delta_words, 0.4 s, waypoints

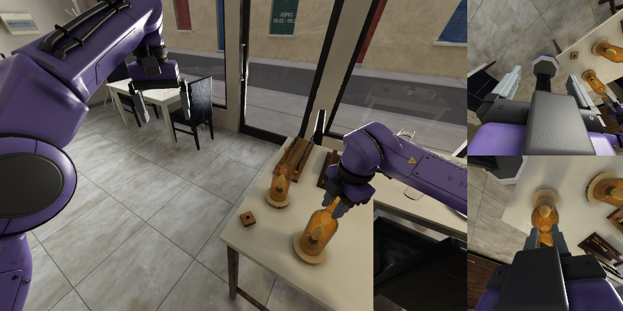R 269 411 285, 0 100 0, -26 0 97, 29. L -174 201 421, 0 100 0, 99 0 16, 94. Base. Camera 657, 0 62 78, 100 0 0

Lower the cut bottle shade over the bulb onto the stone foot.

R down 1 open 15 L right 0 B500500500
